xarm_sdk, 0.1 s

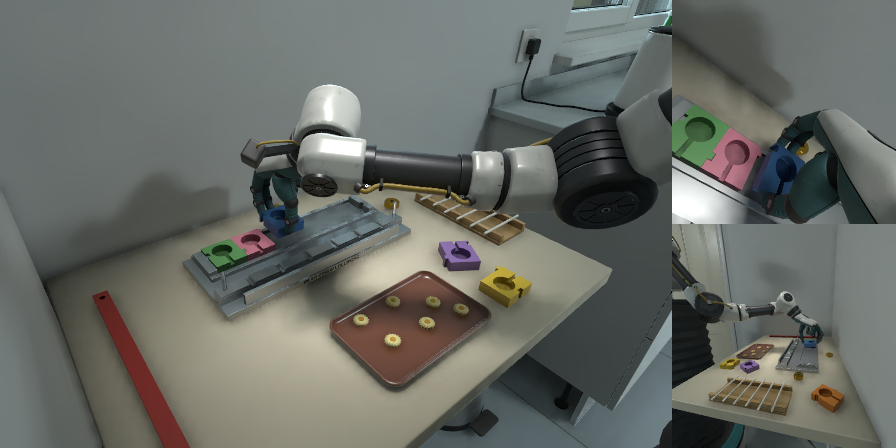R 513 -523 58, 4 -5 -100, 60 -80 6, 53, tips 14 13 124, 24 80 125, 6 80 125, -10 43 56, -22 42 51. Base. Camera 447 88 425, -4 -85 -53, -100 4 2
arm.set_servo_cartesian([513.0, -523.0, 58.4, 176.4, 0.0, 37.0])
arm.set_gripper_position(465)
arm.move_thumb(14.3, 12.6, 124.3)
arm.move_index(24.1, 80.1, 125.1)
arm.move_middle(6.4, 80.1, 125.2)
arm.move_ring(-10.1, 43.1, 55.9)
arm.move_little(-21.9, 41.8, 50.9)
base.move(0.0, 0.0, 0.0)

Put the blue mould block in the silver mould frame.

arm.set_servo_cartesian([513.2, -522.8, 58.2, 176.2, 0.1, 37.0])
arm.set_gripper_position(336)
arm.move_thumb(15.3, 35.5, 120.4)
arm.move_index(22.9, 69.7, 123.8)
arm.move_middle(6.4, 68.1, 123.2)
arm.move_ring(-10.4, 42.5, 56.0)
arm.move_little(-21.2, 41.0, 51.7)
base.move(0.0, 0.1, 0.0)
